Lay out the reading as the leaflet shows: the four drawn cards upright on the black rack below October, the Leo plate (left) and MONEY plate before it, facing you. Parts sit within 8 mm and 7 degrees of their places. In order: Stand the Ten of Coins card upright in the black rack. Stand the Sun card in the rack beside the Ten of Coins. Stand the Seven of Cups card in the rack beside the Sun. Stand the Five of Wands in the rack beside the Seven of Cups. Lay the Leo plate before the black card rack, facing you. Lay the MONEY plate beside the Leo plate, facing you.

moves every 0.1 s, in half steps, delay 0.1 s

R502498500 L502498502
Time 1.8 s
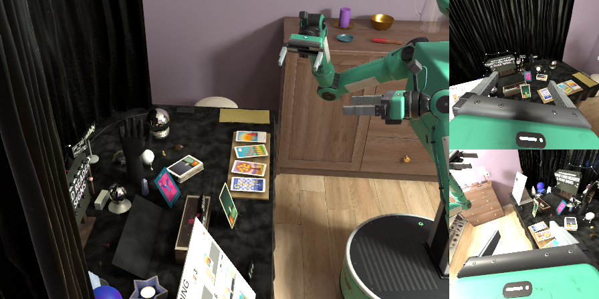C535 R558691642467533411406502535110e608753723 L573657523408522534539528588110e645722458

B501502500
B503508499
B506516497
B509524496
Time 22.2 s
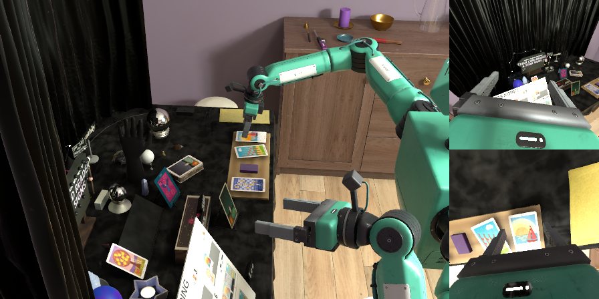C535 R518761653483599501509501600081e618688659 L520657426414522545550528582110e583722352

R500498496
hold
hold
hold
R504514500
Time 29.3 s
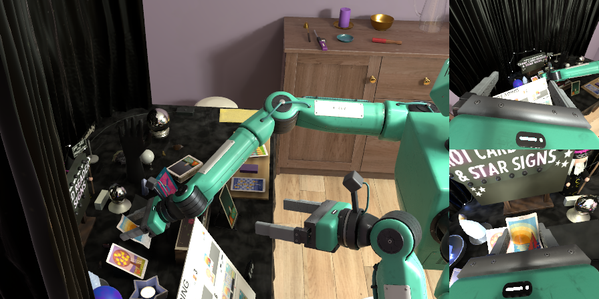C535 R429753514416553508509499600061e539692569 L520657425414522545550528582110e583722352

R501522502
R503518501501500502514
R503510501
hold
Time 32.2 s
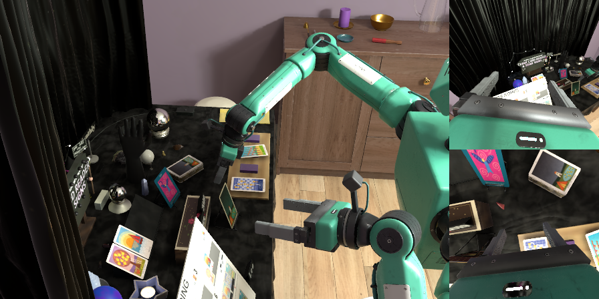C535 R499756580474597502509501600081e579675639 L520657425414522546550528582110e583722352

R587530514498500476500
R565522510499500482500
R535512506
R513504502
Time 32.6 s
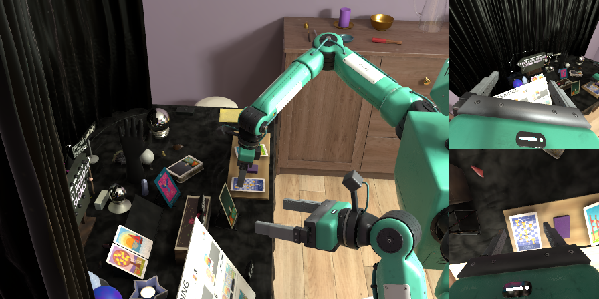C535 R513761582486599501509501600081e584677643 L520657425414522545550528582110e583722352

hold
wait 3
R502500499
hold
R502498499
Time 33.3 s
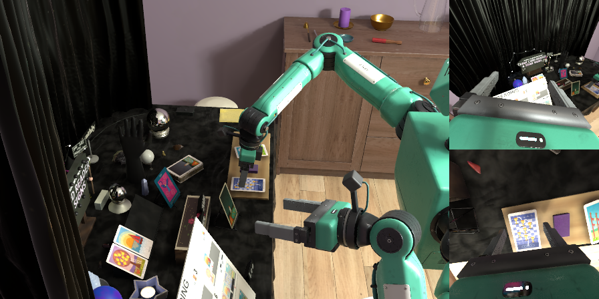C535 R513761582487599501509501600081e584677643 L520657425414522545550528582110e583722352

hold
hold
R500516500
R498532501
R498538501
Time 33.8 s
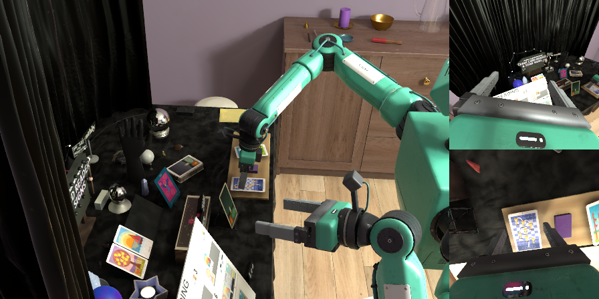C535 R513765582487599501509500600081e583679643 L520657425414522545550528582110e583722352

R500534500
R503518501e493502495
hold
R502498499
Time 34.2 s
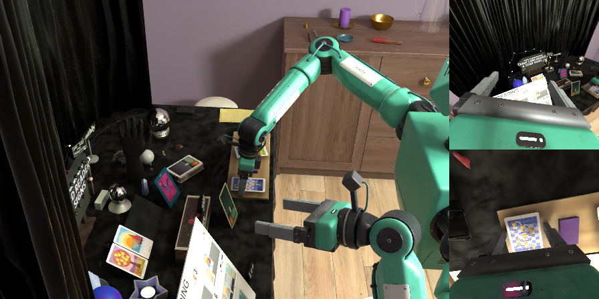C535 R513769582487599501509500600081e582680642 L520657425414522545550528582110e583722352

R502500499500500500482
hold
R503498501
R503498501500500500497
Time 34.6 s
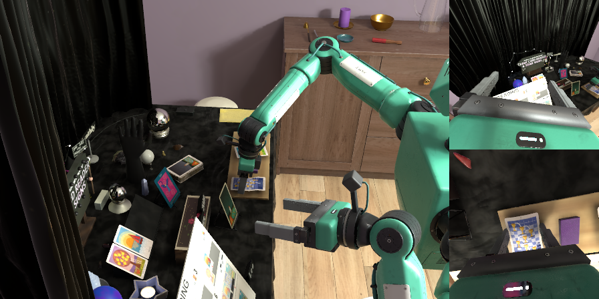C535 R513770582487599501509500600064e581680642 L520657425414522545550528582110e583722352

hold
hold
R503496501
R503484501
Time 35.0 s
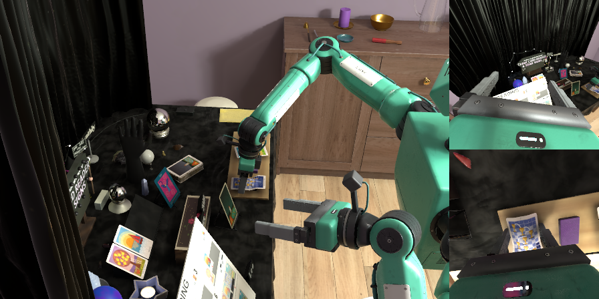C535 R513769582487599501509500600062e582680642 L520657425414522545550528582110e583722352

R500470500
R500464500
R503466501
R503478501
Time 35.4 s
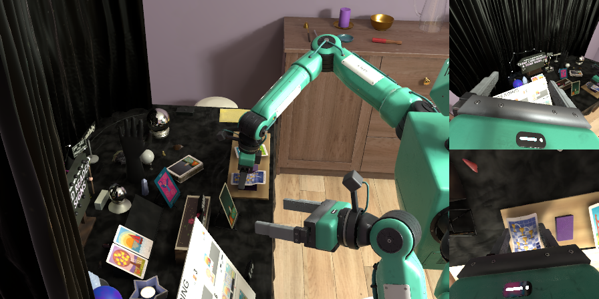C535 R513763582487599501509501600062e583678643 L520657425414522545550528582110e583722352

hold
hold
hold
R486480496502500504500
R467458490501500506500
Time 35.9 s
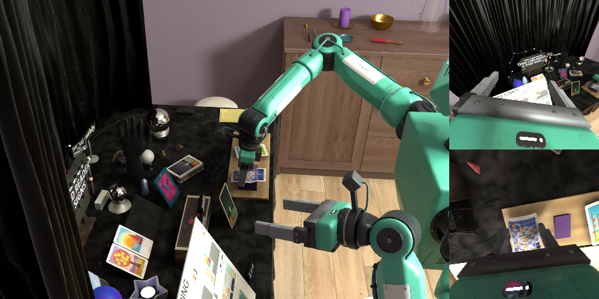C535 R513762582487599501509500600062e583677642 L520657425414522545550528582110e583722352

R448440483500500509500
R435430481501500511500e469472469
R424424478500500513500e466466462
R419426473501500515500
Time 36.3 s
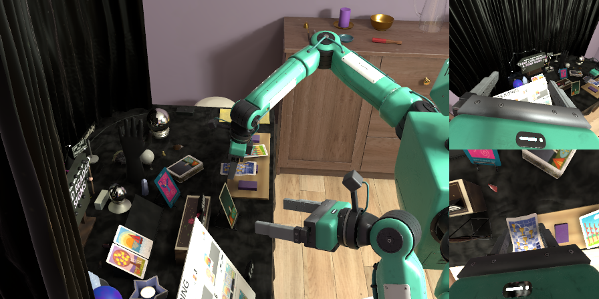C535 R500749579480598502509500600062e577671636 L520657425414522545550528582110e583722352

R415438465501500518500
R411452457503500521500
R407468450502500524500
R405482442503500526500e444498435
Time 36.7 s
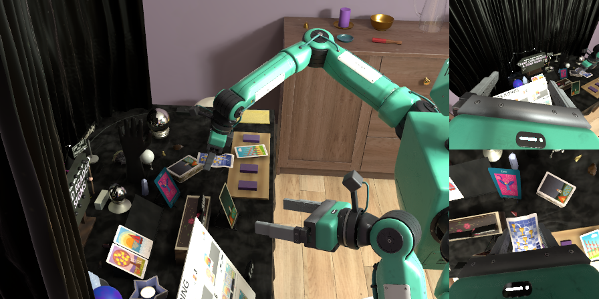C535 R480737571467594503509500600062e568668626 L520657425414522545550528582110e583722352

R407496437504500528500e444502430
R410506435503500530500e446510429
R412514434501500531500e450516429
R414520433501498531500e451524427
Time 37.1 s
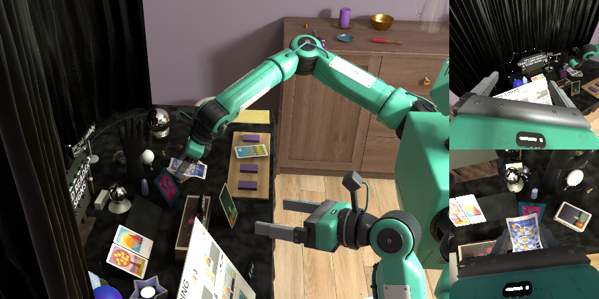C535 R460736557449586505509499600062e556669611 L520657425414522545550528582110e583722352

R417524431504498532500e451534422
R421528429503500535500
R425532429501500536500
R431534433501500536500
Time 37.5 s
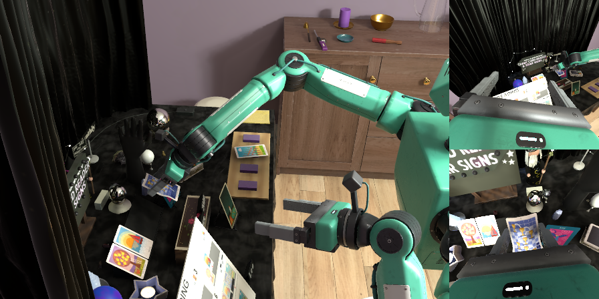C535 R441742542430571507509499600062e546677594 L519657425414522545550528582110e583722352

R447532445503500530500
R465526457502498524500
R484514479501498515500
hold
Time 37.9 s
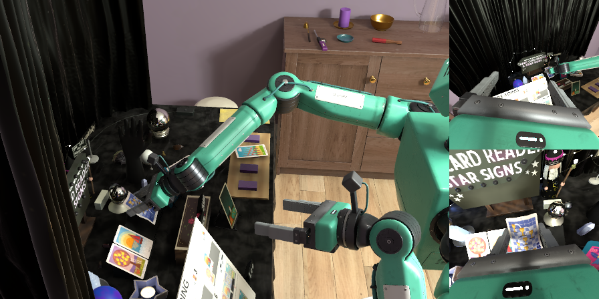C535 R430748531418557508509499600062e542685584 L519657425414522545550528582110e583722352

R503498501
hold
hold
hold
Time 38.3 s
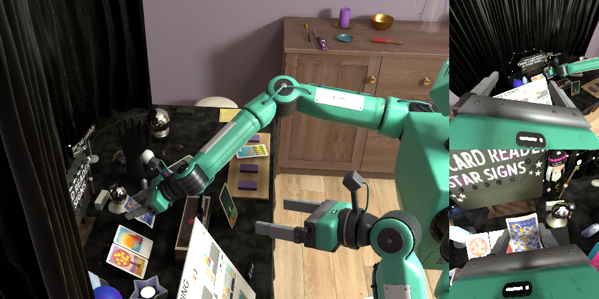C535 R430748531417556508509499600062e542685584 L520657425414522545550528582110e583722352

R502516504498500501500
R503532505e496520493
R503536505e496524493
R502528504498500501500e496522493
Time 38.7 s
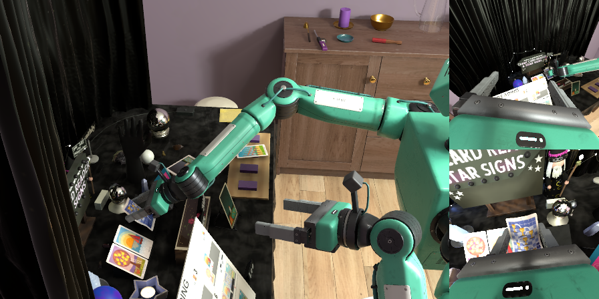C535 R430753531417555508509499600062e542688583 L519657425414522545550528582110e583722352

R504526503e496522493
R503520501500500500513e496516489
R503510501
R501502502
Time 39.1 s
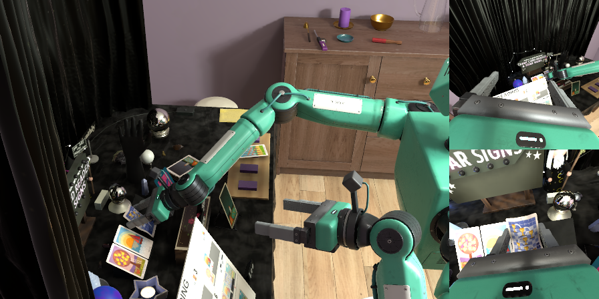C535 R430759531417555508509499600075e541691582 L520657425414522546550528582110e583722352

R502498504
hold
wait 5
R504496503
hold
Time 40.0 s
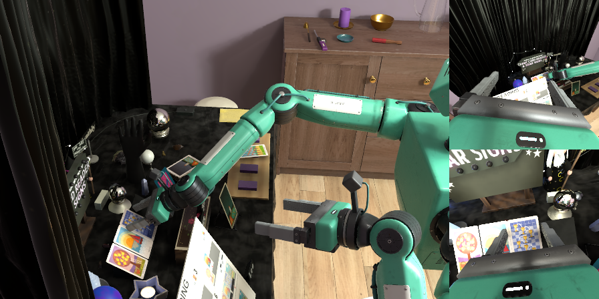C535 R430759532417555508509500600075e541691583 L520657425414522545550528582110e583722352

hold
R501498502
R501494502
R507474505499500498500
R517452511500500496500
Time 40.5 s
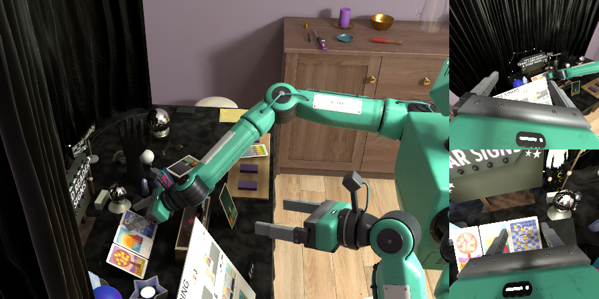C535 R431757532417556508509500600075e542689584 L519657425414522545550528582110e583722352

R544444531500498484500
R569450551501496472503
R582462567501494465500e537436576
R586478574502494462500
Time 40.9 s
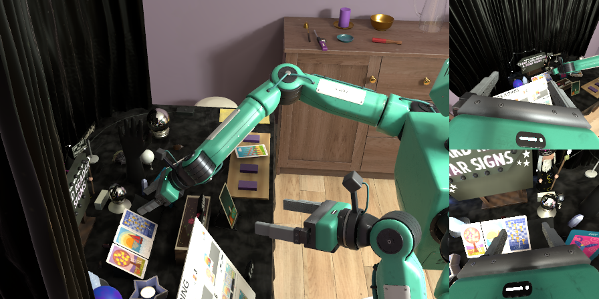C535 R443746541428569506506498600078e547676597 L520657425414522546550528582110e583722352

R584492579502494462500
R583504585501494463500
R580510588501494463500
R579516591501496463503
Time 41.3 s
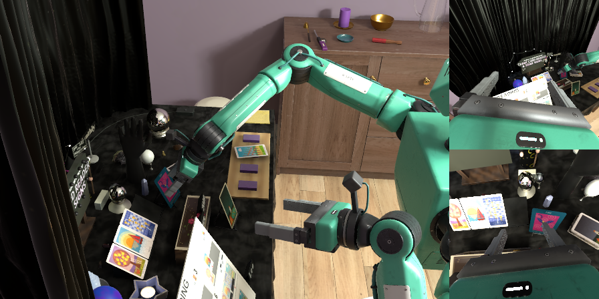C535 R461746558448586503501497600078e557672614 L520657425414522546550528582110e583722352

R578518589501496463500e540500558
R577520590501494465500
R577520590501494465500
R577522592501496465500
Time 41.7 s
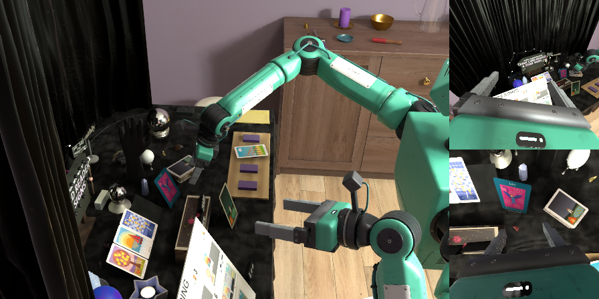C535 R477750577471596502496497600081e567672627 L520657425414522546550528582110e583722352

R576522593502496467500
R576522593502496467500
R576520593501496468500e535510535
R574520594501496468500
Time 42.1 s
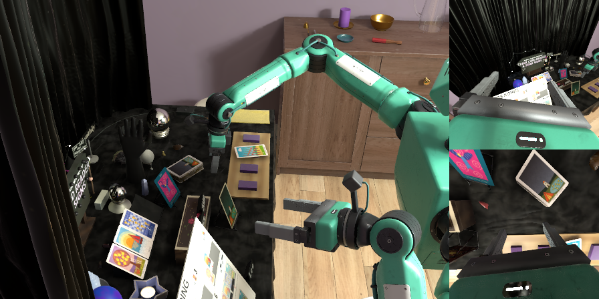C535 R493755596495600502492498600081e576675636 L520657425414522546550528582110e583722352

R573520592502494470500
R573520592502494470500
R570518592502496470500
R567518586503496471500
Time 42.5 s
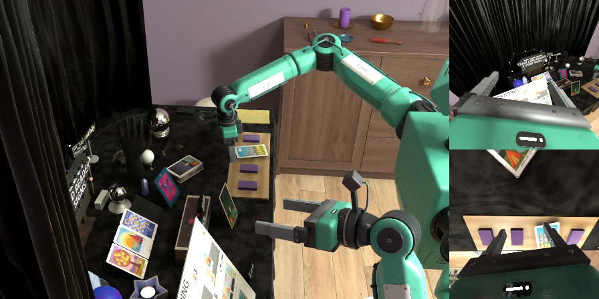C535 R509759616517599502488500599081e584678643 L520657425414522546550528582110e583722352

R554514571501498477500
R539510551502498483500
R522504527
R509500509
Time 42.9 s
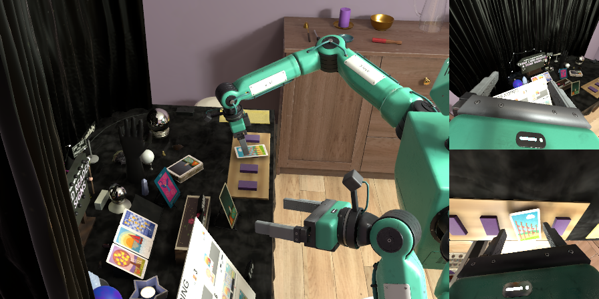C535 R518762627529596503486501599081e588680646 L520657426414522545550528582110e583722352

hold
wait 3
R501498497
hold
hold
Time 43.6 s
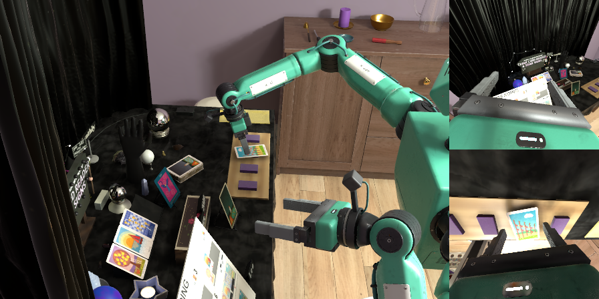C535 R518762627529596504486500599081e588680646 L520657426414522545550528582110e583722352

R500500500
hold
R502498499
R503506501
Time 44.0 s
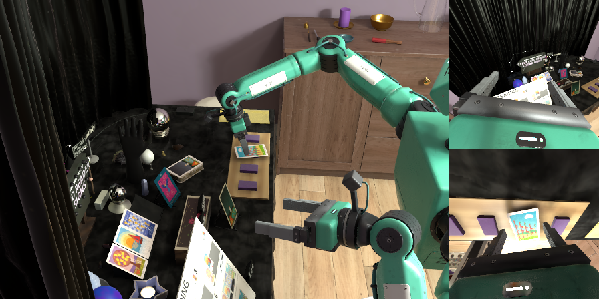C535 R517762627529596504486500599081e588681646 L520657426414522545550528582110e583722352

R504522503499500498500
R504534503
R501534502
R501524502
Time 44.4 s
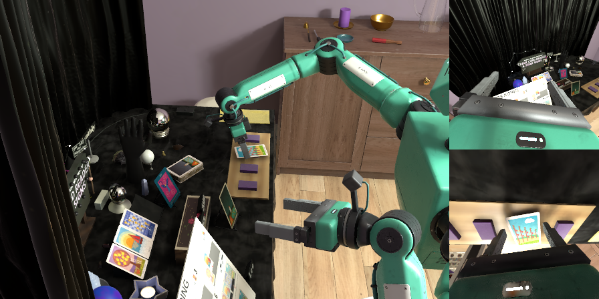C535 R518768628530595503486501599081e586683646 L519657426414522545550528582110e583722352

R502510499
hold
hold
R503498501500498500482
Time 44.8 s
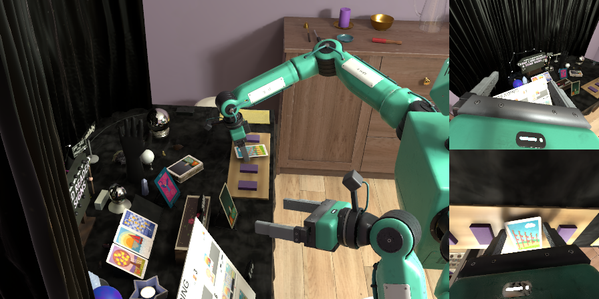C535 R518770627530595503486501599081e586684646 L520657425414522545550528582110e583722352

hold
hold
hold
hold
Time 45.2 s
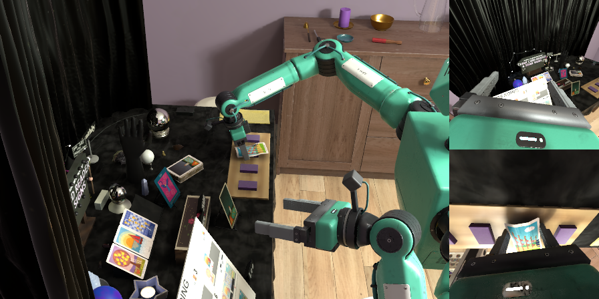C535 R518770628530595504485501599063e586684646 L520657425414522545550528582110e583722352

hold
R502490499
R502476499
R502466499
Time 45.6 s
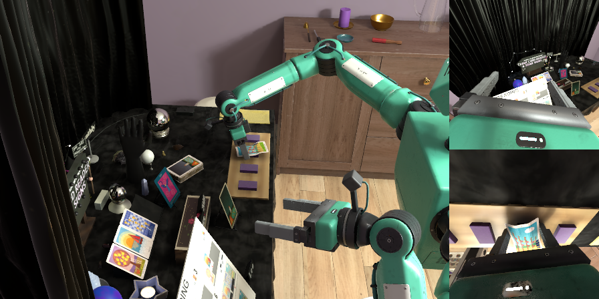C535 R518767628530595504485501599063e587683646 L519657426414522545550528582110e583722352

R502464499
R501472502
R501486502
hold
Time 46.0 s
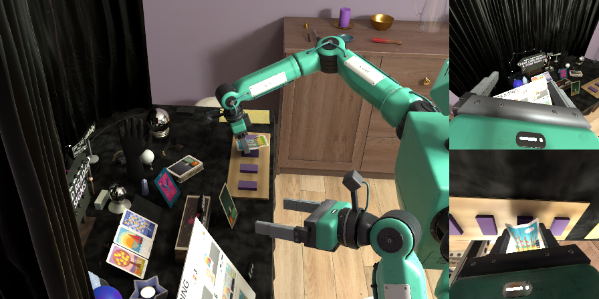C535 R518762628530595503485501599063e588681646 L520657425414522545550528582110e583722352

R502498499
hold
R497490490
R486478478501502502500
R471466459501502506500
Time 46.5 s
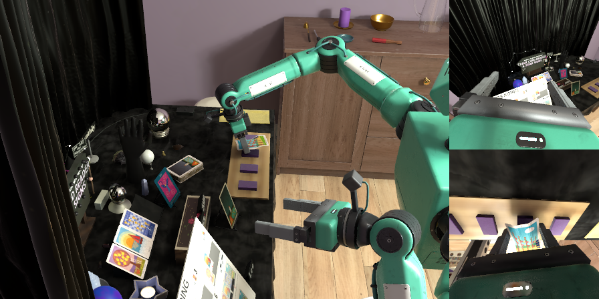C535 R517761626530595503485501599063e586681645 L520657426414522545550528582110e583722352

R459456441500502509500
R447456428500504512500
R440462423499504514500e453478460
R435468422500504516500
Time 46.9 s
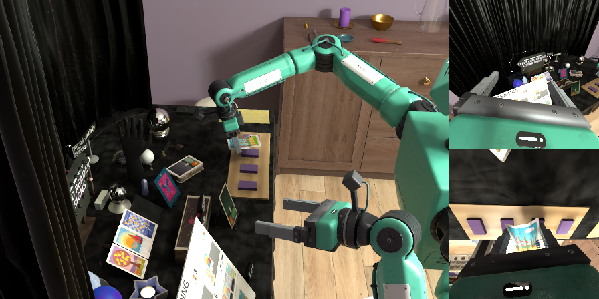C535 R506753613523597503488500599063e579676639 L520657425414522545550528582110e583722352

R433470423501504518500
R433474423499504519500
R433474423499504519500
R431476424499506519500
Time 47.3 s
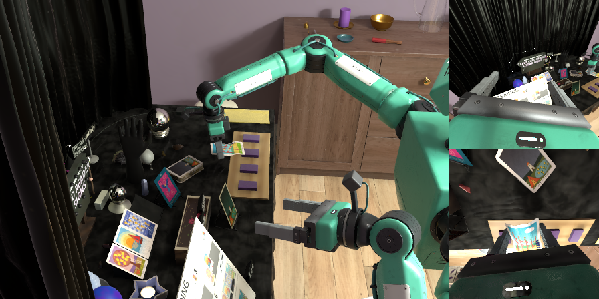C535 R491747597510599503491498600063e569674629 L520657425414522545550528582110e583722352

R431476424499506519500
R428476423499504519500e455490438
R428478423500504521500e455490434
R429478425500506521500e457498434
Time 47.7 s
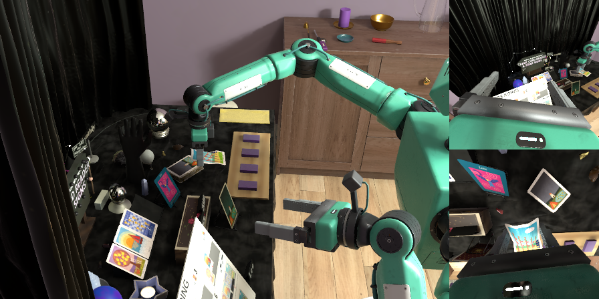C535 R475742580497600502495498600063e559672616 L520657425414522545550528582110e583722352

R429480427500506521500e458502432
R426484427498506522500e461504428
R424488427499504523500
R421496429500506525500
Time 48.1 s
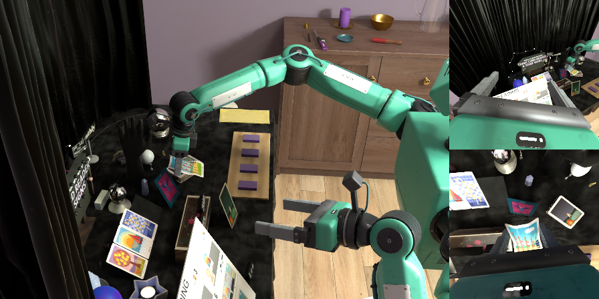C535 R459738564482598502500498600063e550672601 L520657425414522545550528582110e583722352

R418504433499506528500
R418518445500506530500
R419534460498508530500
R431544478499508528500
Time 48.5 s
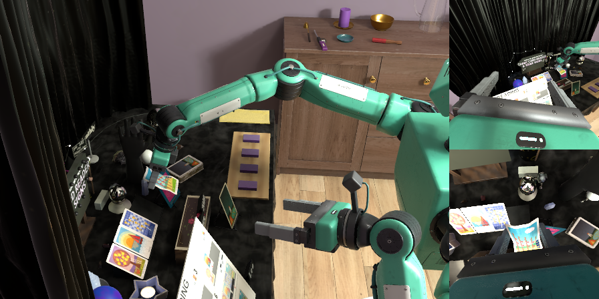C535 R440741550464593504505498600063e543678586 L520657425414522545550528582110e583722352

R454546495498506522500
R476534506499504514500
hold
R500500504
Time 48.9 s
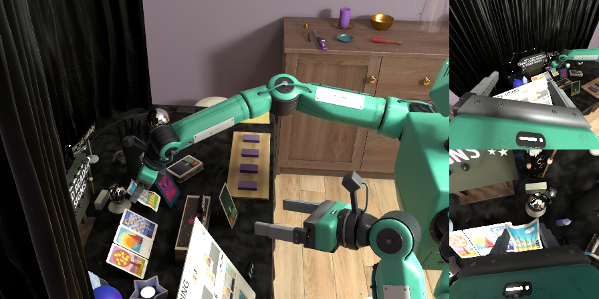C535 R431750549452588505510499600063e542684582 L519657425414522545550528582110e583722352

hold
hold
hold
hold
R505498504
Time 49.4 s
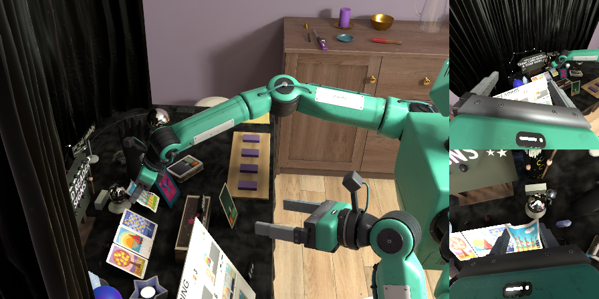C535 R431750549452587505509499600063e542684582 L520657425414522545550528582110e583722352

R505498504
hold
hold
R503516501500498500500
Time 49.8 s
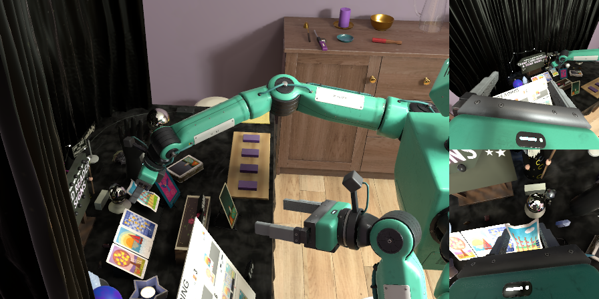C535 R431750549452587505509499600063e542684583 L520657425414522545550528582110e583722352

R503532501
R503534501
R503528501
R503522501
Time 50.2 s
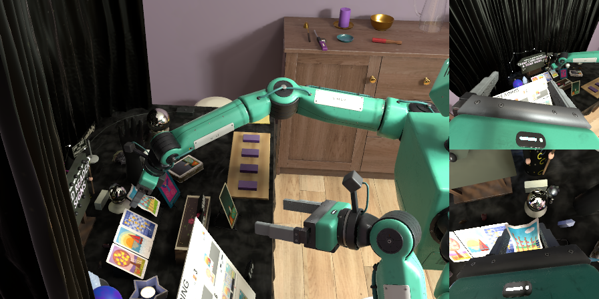C535 R431756549452588505509499600063e541687582 L519657425414522545550528582110e583722352

R503518501500500500512
R504512503
hold
hold
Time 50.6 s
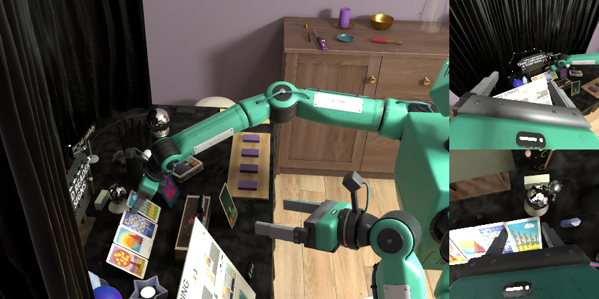C535 R431760549452588505509499600075e541689582 L520657425414522545550528582110e583722352

hold
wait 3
R503496501
hold
hold
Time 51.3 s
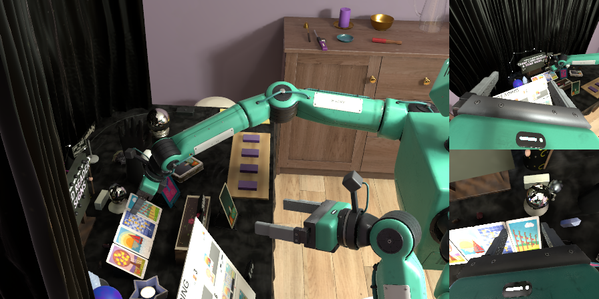C535 R431759549452588505509499600075e541689582 L520657425414522545550528582110e583722352

hold
R506476499
R514454492
R539440479498502501500
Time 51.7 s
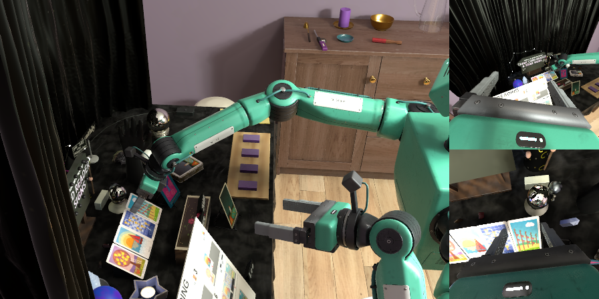C535 R432755548452588505509499600075e542686583 L519657425414522545550528582110e583722352

R564442463e512434523
R577448453500504500500
R583456448
R585468447500504500500
